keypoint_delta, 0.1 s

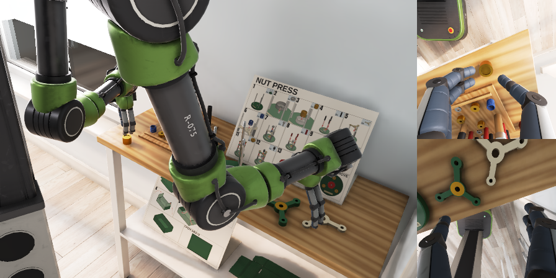R 277 671 734, 0 100 0, 63 0 -78, 126, tips 0 -75 146, 12 74 147, -12 74 147. L -249 704 1129, 0 100 0, -45 0 89, 40, tips 0 29 145, 12 -28 147, -12 -28 146. Base. Camera 770, 4 55 84, 100 -7 0

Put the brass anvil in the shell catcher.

R500500500500500500500500500i500500500 L501510500498500503502500495t500500500i500500500m500500500 B500500500
